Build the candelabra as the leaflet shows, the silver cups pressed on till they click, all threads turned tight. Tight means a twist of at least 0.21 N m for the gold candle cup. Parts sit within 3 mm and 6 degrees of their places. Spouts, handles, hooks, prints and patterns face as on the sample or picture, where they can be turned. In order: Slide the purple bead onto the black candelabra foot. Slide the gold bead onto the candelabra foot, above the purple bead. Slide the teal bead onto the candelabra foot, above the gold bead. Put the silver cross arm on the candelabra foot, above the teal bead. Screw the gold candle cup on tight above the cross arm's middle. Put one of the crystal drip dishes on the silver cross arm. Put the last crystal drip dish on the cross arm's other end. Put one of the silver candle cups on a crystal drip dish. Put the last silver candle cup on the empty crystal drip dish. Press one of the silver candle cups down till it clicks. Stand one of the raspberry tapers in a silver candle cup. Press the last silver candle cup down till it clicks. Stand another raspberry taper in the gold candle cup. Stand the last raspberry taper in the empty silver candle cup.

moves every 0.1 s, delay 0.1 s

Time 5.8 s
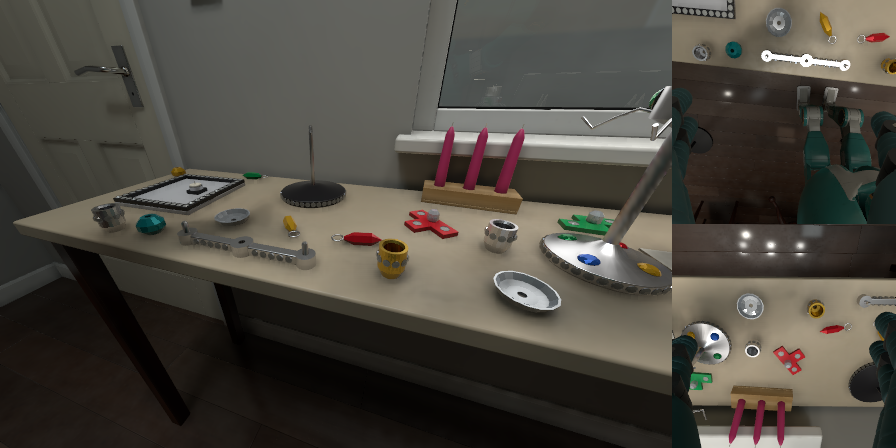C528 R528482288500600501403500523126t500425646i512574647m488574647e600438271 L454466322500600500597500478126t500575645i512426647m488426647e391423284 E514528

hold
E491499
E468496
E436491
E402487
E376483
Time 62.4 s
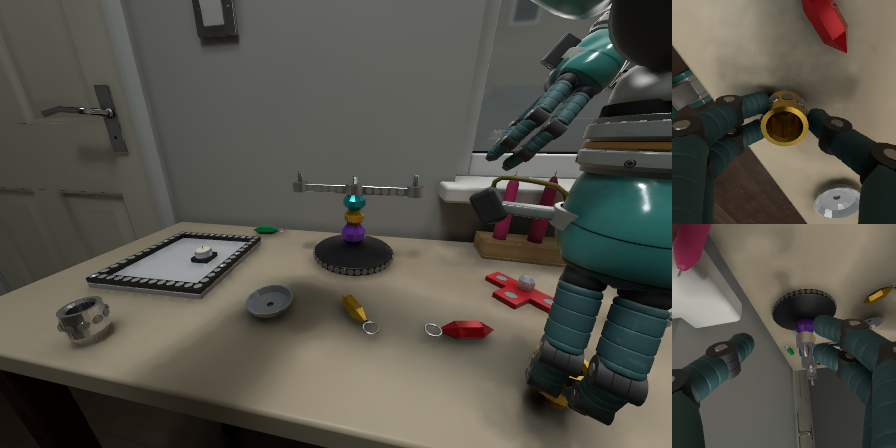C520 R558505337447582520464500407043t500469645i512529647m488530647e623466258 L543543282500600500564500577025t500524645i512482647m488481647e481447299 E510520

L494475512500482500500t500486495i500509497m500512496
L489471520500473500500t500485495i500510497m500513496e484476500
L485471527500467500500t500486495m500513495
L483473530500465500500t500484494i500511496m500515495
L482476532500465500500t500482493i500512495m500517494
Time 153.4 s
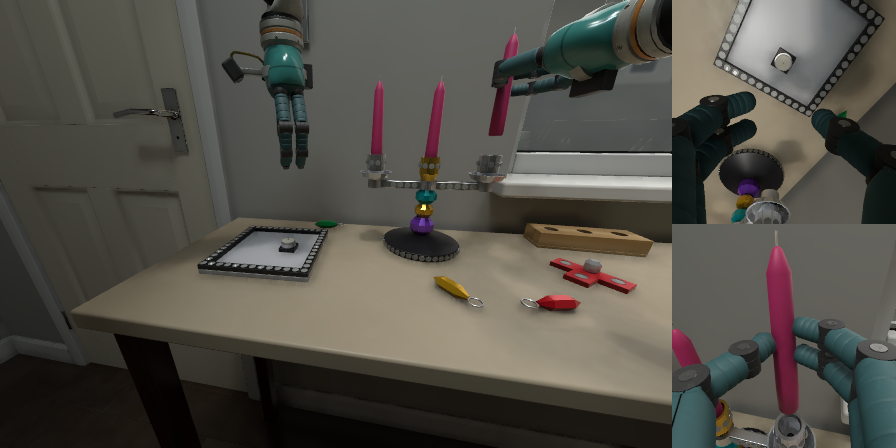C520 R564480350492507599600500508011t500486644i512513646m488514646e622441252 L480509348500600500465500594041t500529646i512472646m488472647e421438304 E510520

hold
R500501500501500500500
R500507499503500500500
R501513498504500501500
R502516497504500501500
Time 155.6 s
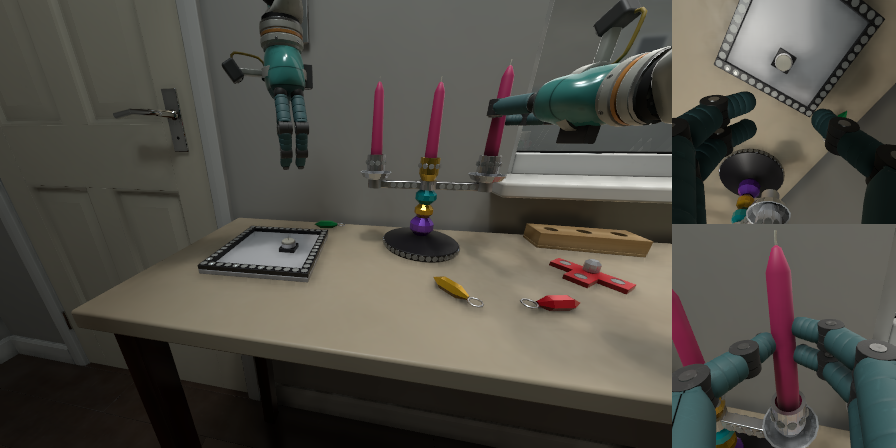C520 R565491349491500600600500509010t500486644i512513646m488513646e621450257 L480509348500600500465500594041t500529646i512472646m488472647e421438304 E510520

R500511499
R500511499
R500511500
R501511500e497502504
R501510500
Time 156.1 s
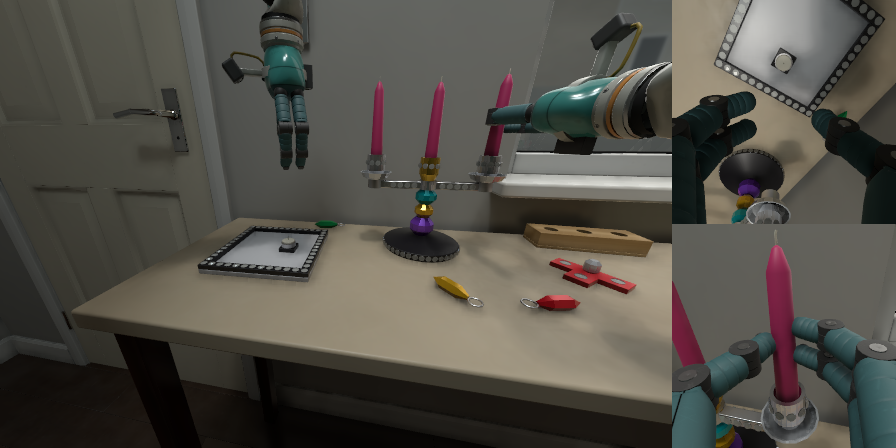C520 R565494349491500600600500509010t500486644i512513646m488513646e621452258 L480509348500600500465500594041t500529646i512472646m488472647e421438304 E510520

R500500501500500500500
R500500500499500500500
hold
L500500500
hold
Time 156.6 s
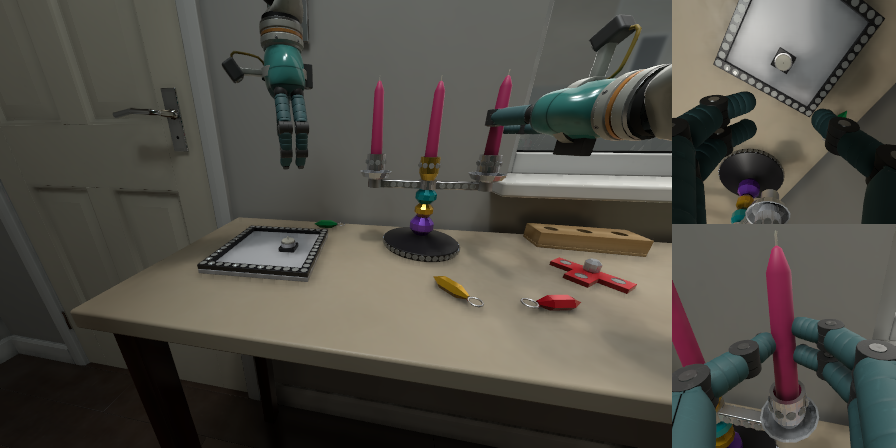C520 R565494349491500600600500509010t500486644i512513646m488513646e621451258 L480508348500600500465500594041t500529646i512472646m488472647e421438304 E510520

hold
R501501499t500524488i500480491m500480491
Rt500511496i500491497m500491497
Rt500499500i500501500m500501500
R500501500499500500500t500498500i500502500m500502500
Rt500498500i500503500m500503500
R500500498t500497500i500503500m500504500
R501499491t500495500i500506500m500505500
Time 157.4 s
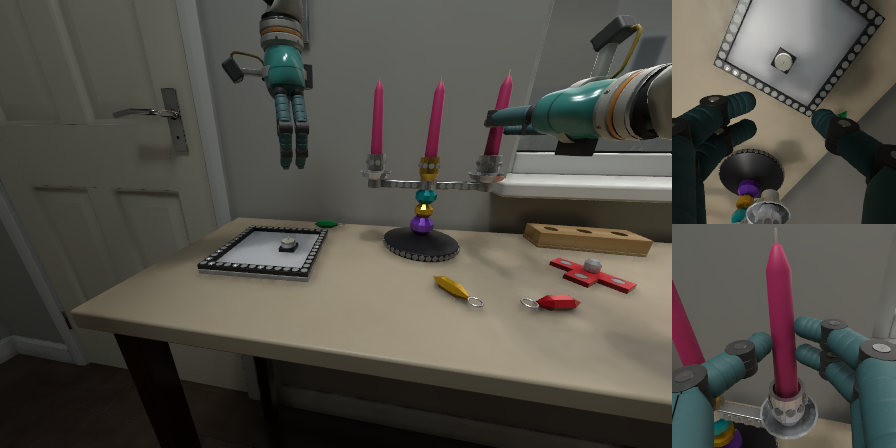C520 R565495348491501600600500509016t500483645i512516646m488516646e621451258 L480509348500600500465500594041t500529646i512472646m488472647e421438304 E510520

R502499483i500504500
R506501478t500490500i500510500m500509500
R511503479m500508500
R522509490i500507500
R533514504
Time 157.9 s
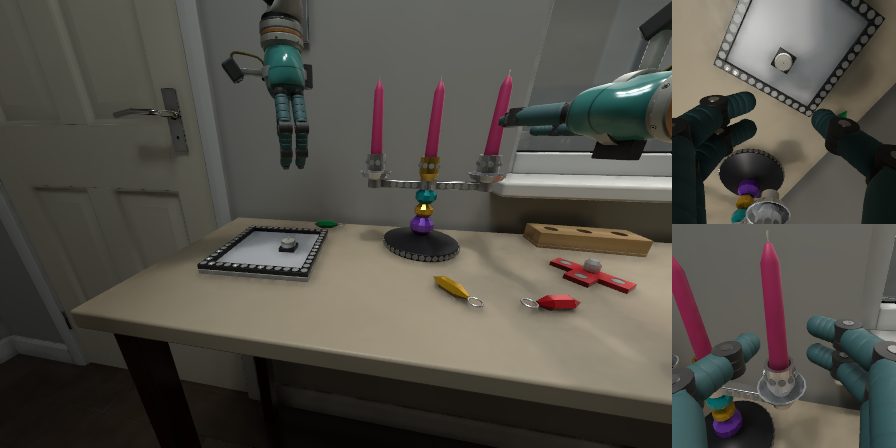C520 R568495339491501600600500509036t500472645i512526647m488526646e625451252 L480509348500600500465500594041t500529646i512472646m488472647e421438304 E510520

R540517517
R543518524
R543518528
R541518529e499508507
R535516526e495506510
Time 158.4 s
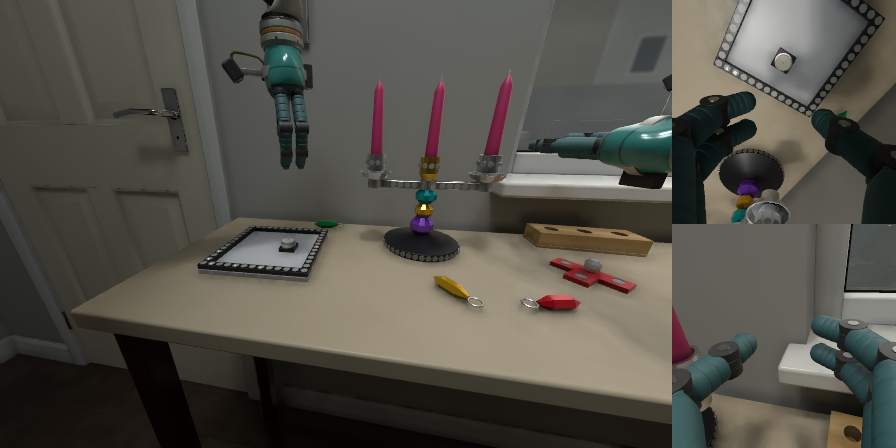C520 R590504350491500600600500509040t500471645i512528647m488528646e629455246 L480509348500600500465500594041t500529646i512472646m488472647e421438304 E510520

R529513522e497508508
R521509516e498508506
R514506510e498505505
R506501505
hold
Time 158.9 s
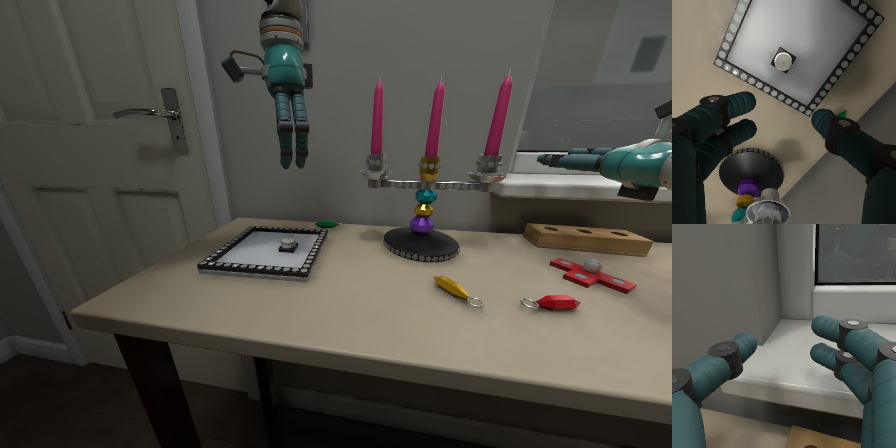C520 R602510360491500600600500509040t500471645i512528647m488528646e627459250 L480509348500600500465500594041t500529646i512472646m488472647e421438304 E510520

hold
hold
hold
hold
hold
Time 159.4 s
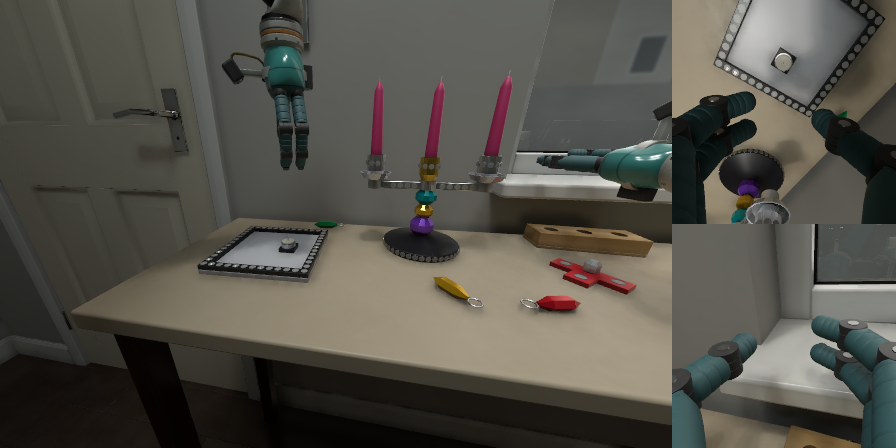C520 R602510360491501600600500509040t500471645i512528647m488528646e627459250 L480509348500600500465500594041t500529646i512472646m488472647e421438304 E510520

hold
hold
hold
hold
hold
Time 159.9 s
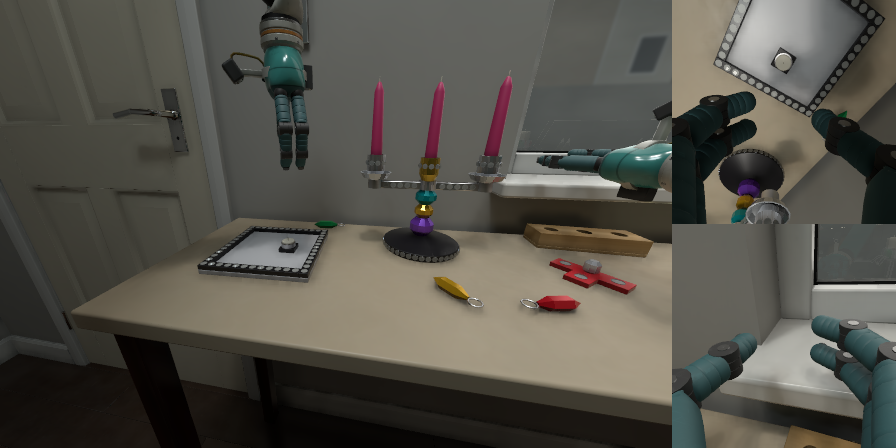C520 R602510360491500600600500509040t500471645i512528647m488528646e627459250 L480509348500600500465500594041t500529646i512472646m488472647e421438304 E510520

done
